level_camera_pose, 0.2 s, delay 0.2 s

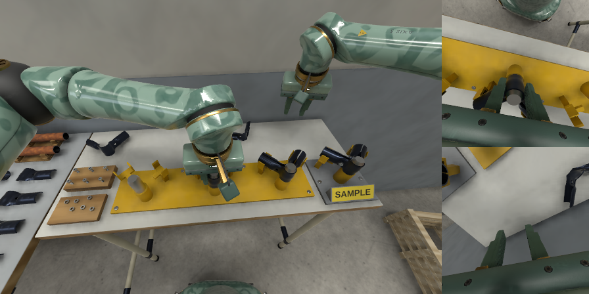R 227 326 422, 10 98 19, -97 5 25, 34. L -16 361 204, -1 100 8, -100 0 -9, 32. Base. Head 0 50. Camera 451, 0 77 64, 100 0 0
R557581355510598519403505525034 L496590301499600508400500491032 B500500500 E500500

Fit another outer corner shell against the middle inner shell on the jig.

L496591301499600509400499491051
